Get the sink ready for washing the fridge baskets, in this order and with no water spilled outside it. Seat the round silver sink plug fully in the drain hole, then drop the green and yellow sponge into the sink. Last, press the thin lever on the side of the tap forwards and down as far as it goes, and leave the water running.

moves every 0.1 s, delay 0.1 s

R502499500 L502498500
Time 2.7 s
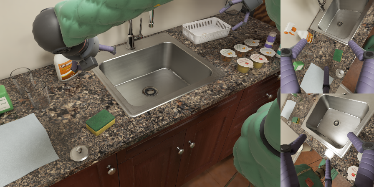C541 R590609492426568499499501600102e683513442 L470590398510564577599500487102e544517338

L498501502500497500500
L492506507501493501500
L485513511501487502500
L479519514501482502500
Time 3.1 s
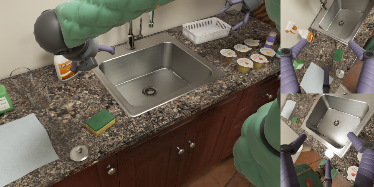C541 R590609492427568499499501600102e682513442 L469591399507563577600500491102e544517338

R501498499 L476523513501478502500
L475525511500476501500
L475527507499476501500
L476528504498476500492
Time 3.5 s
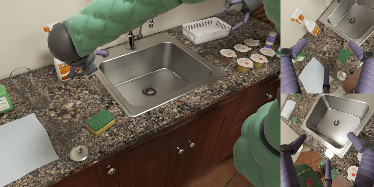C541 R590609492427568499500501600102e682513442 L461599404489563577599501514102e543518339

L477529500498476500500
L479530497497476499484
L482532493496476499500
L484533490495476498484
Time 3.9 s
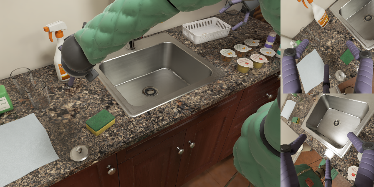C541 R590609492427568499500501600102e682513442 L453609404470565570592501538088e541520340

L487534487494476498500
R502499500 L489535484493476497492
L492536482492477497500
L495536480492477496491
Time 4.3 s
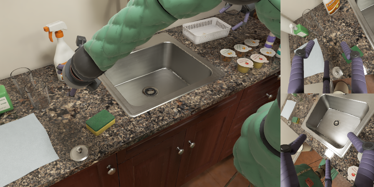C541 R590609492427568499500501600102e683513442 L448620400456570556580502560072e539522342

L498536478491478496500
L501536476491478496491
L504536474490478496500
L507535473489479495492
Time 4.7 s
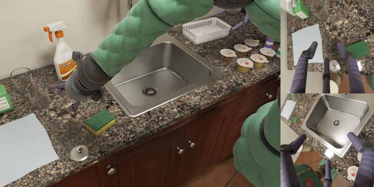C541 R590609492427568499500501600102e683513442 L447632394448576538563505577056e537525344

L511535472488480495500
L513534471488480495494
L517534470487480495500
L519531469487480494500
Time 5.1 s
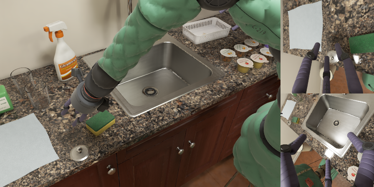C541 R590609492427568499500501600102e683513442 L449644385446583516545513588043e532526347

L520527471488483494500
L518522475489486495500
L514515483492490497500
L509508490495494498500
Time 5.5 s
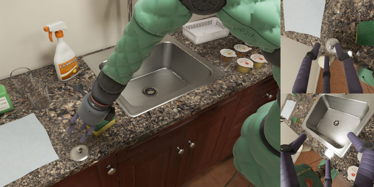C541 R590609492427568499500501600102e683513442 L454653376450586495530522593043e529529349

hold
L503499498
hold
hold
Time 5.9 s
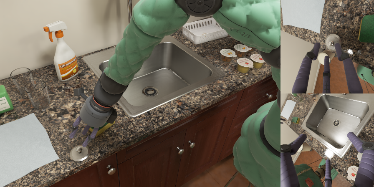C541 R590609492427568499500501600102e683513442 L456655374451587491527525593043e528530350

hold
hold
L502497500
L502496499
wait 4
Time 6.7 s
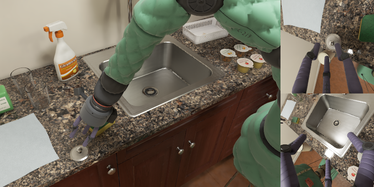C541 R590609492427568499500501600102e683513442 L456654374451587491527525593043e528530350

L499507500500500500495
L496516499500500500491
L494524499
L493526498
L495524499500500501500
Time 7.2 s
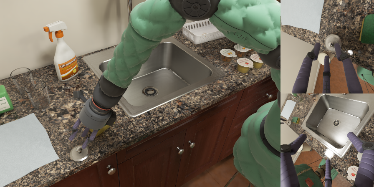C541 R590609492427568499500501600102e683513442 L455658374451587491527525593036e525533351

L496520499
L498517499
L499514499
L500510499
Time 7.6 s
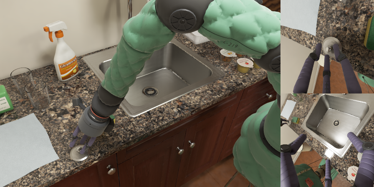C541 R590609492427568499500501600102e683513442 L453666374451587491527525593034e522539352

hold
hold
L502498500500500500475
L502498500
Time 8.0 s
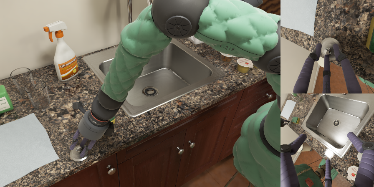C541 R590609492427568499500501600102e683513442 L452669374451586491526525593034e520541353

hold
hold
hold
hold
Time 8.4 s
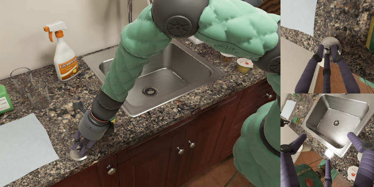C541 R590609492427568499500501600102e683513442 L452669374451587491527525593022e520541353

hold
hold
L502486502500501500500
L504472506500503500500
L509457515500506500500
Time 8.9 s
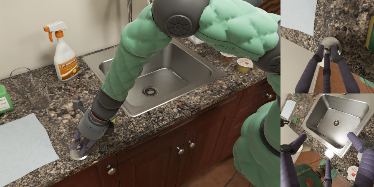C541 R590609492427568499500501600102e683513442 L452667374451587491527525593021e521541353

L516452527500508500500
L525462542500509500500
L531476554500509500500
L535489562500509500500
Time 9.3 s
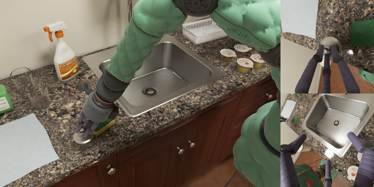C541 R590609492427568499500501600102e683513442 L457654383450587495535525590021e527531353

L536495566500509500500
L538497567500509500500
L538498567501508500500
L538497567501508500500
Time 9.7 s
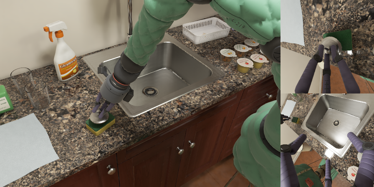C541 R590609492427568499500501600102e682513442 L469653404450587499543526587021e530529361

L538497567501509500500
L538498567500509500500
L537499566500509500500
L537501567500509500500
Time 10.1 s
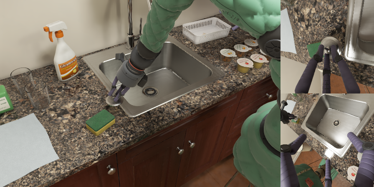C541 R590609492427568499500501600102e683513442 L481653425450587504551525582021e533530372

L536504567501509500500
L535511566501509500500
L533518565501509500500
L530528562500509500500
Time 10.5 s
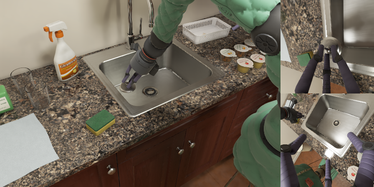C541 R590609492427568499500501600102e683513442 L492655446451587509558525577021e536533385

L527535560500509500500
L525541557501509500500
L524543556501510500500
L523545555501510500500
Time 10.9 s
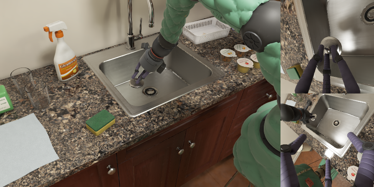C541 R590609492427568499500501600102e683513442 L501666465452587513565526571021e538543400

L523546555501509500500
L523546555501509500500
L522546555501509500500
L522546554501509500500
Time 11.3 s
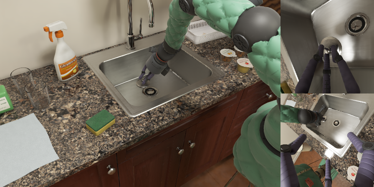C541 R590609492427568499500501600102e683513442 L509681482454587518572525565021e541558414

L521547551501509500500
L518548543501507501500
L515547533501505501500
L510542521
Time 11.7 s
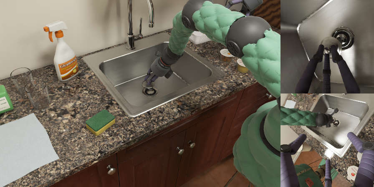C541 R590609492427568499500501600102e683513442 L515697498455587521577526558021e547575426

L507534512501502500500
L503521506
hold
L500503499
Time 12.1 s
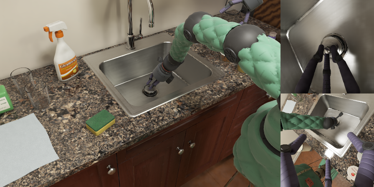C541 R591609492426568499500501600102e683513442 L518707503455587523578526557021e550588430

hold
hold
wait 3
L499498498
hold
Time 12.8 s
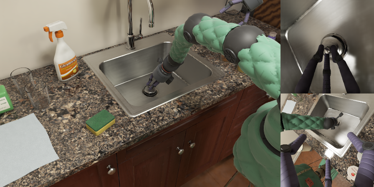C541 R591609492426568499500501600102e683513442 L518708503456587523579525557021e550590430

hold
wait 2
L500500498
L500502498
L501504497
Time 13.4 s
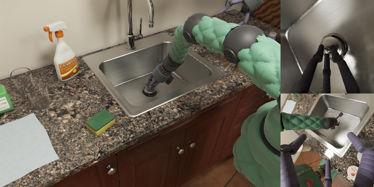C541 R591609492426568499499501600102e683513442 L518708502456587523579525557021e550590430

L501505497
L502505497
L501504498
L501504498
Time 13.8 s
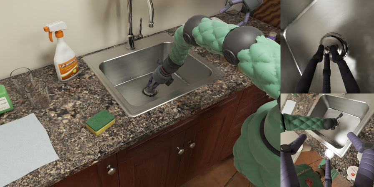C541 R590609492426568499500501600102e683513442 L518710502456587523579525556021e550591430

L500503499
L500503499
L500504499
L500498499
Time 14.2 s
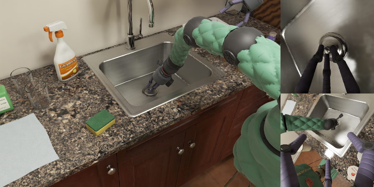C541 R591609492426568499499501600102e683513442 L518711502455587523578525557021e551592430

hold
hold
hold
hold
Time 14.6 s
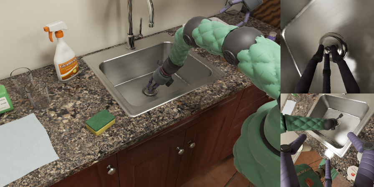C541 R590609492426568499499501600102e683513442 L518711502455587523578525557021e550592430

hold
L500499499500500500513
hold
hold
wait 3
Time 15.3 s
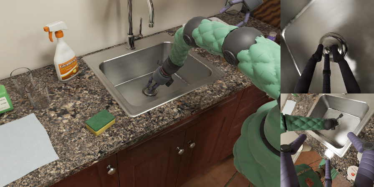C541 R591609492426568499500501600102e683513442 L518711502456587523578525557031e551593430

hold
hold
L502484496
L501469492500499501500
L493454483500494502500
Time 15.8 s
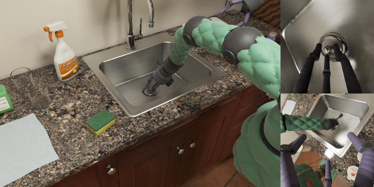C541 R590609492426568499499501600102e683513442 L518710502456587523579525556034e550592430

L484447473499489504511
L476445465499485505500
L471444461499483505521
L469445458500482506500
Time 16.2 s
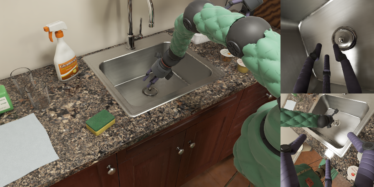C541 R591609492426568499499501600102e683513442 L513694494450585518571529565034e548578427

L467445458501482506529
L467447456501481507500
L466448454501480507510
L466453450501480508500
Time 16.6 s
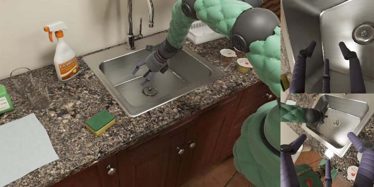C541 R590609492426568499499501600102e683513442 L503677482442581508555532577066e545563419

L465457447500479508512
L465462442500478508500
L466467439500478508512
L468473435499478508500
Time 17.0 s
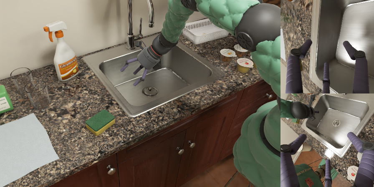C541 R590609492426568499499501600102e683513442 L491664466435576496534534588086e541554411

L469479433498478507512
L470484431498477507500
L472488429497477507500
L474491428497477507500
